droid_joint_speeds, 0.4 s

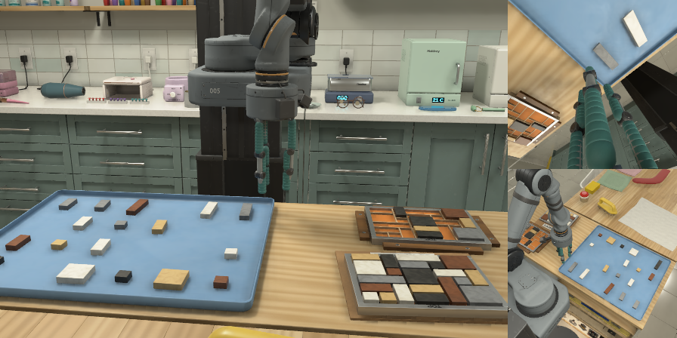R joints -80 85 34 134 -2 13 -8, 361 129 74, 1 0 -100, -2 -100 0, 45. Torso joints 856. Base. Camera 1324 215 406, -95 -12 -30, -12 99 0

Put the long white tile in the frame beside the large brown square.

[0.37, 0.42, 0.08, -0.08, -0.02, 0.01, -0.74, 0.65, 0.004, 0.000, 0.000, 0.000]
